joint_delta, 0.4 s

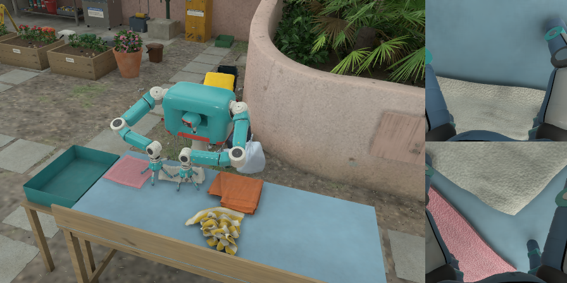R joints 58 38 -70 106 68 -88 68, 400 -140 820, -6 0 -100, 99 15 -6, 126, tips 0 -82 117, 93 0 111, 0 72 122, -94 0 111. L joints 63 26 -74 100 67 -87 -116, 392 51 816, -4 0 -100, 94 -34 -4, 126, tips 0 71 123, 96 0 109, 0 -95 109, -93 0 112. Torso joints 462. Base. Camera 1790 622 2095, -81 -24 -54, -32 95 5

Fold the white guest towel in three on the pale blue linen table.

R496504496517490498509500t500509506i503500497m500501500r497500497 L496504498514496499509500t500502500i499500501m500522514r498500498 B500500500
